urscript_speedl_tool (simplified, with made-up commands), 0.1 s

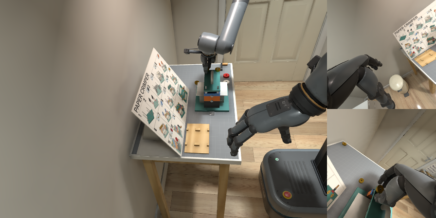R 117 665 943, -1 100 0, 23 0 97, 28, tips 17 24 124, 25 68 125, 6 68 125, -13 42 58. L 160 450 336, 0 100 0, 100 0 -9, 96, tips 17 13 122, 29 -106 123, 6 -107 125, -18 -107 121. Base. Camera 1609, -9 69 72, 99 14 0

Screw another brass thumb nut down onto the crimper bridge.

right: speedl(in_tool([0.000, 0.000, 0.000, 0.00, 0.00, 0.00]), a=5)
right: rq_move(172)
right: set_thumb([0.000, 0.000, 0.000])
right: set_index([0.000, 0.000, 0.000])
right: set_middle([0.000, 0.000, 0.000])
right: set_ring([0.000, 0.003, 0.013])
left: speedl(in_tool([0.000, 0.000, 0.000, 0.00, 0.00, 0.00]), a=5)
left: rq_move(0)
left: set_thumb([0.000, 0.000, 0.000])
left: set_index([0.000, 0.000, 0.000])
left: set_middle([0.000, 0.000, 0.000])
left: set_ring([0.000, 0.000, 0.000])
set_base([0.000, 0.000, 0.00])
